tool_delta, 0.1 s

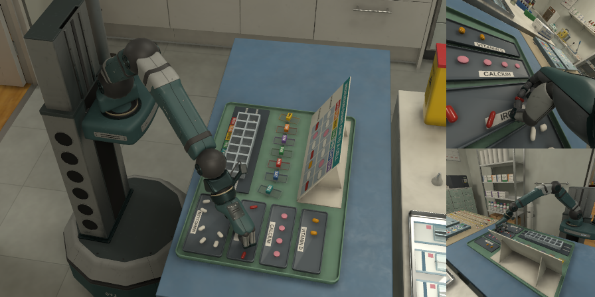R 14 1271 939, 6 100 2, 48 -1 -88, 3, tips 17 30 106, 19 53 108, 7 44 74. Base. Camera 1275, -2 70 71, 100 3 0

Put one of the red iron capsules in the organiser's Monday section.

R500500500500500500497t501506499i501499498m500500497 B500500500
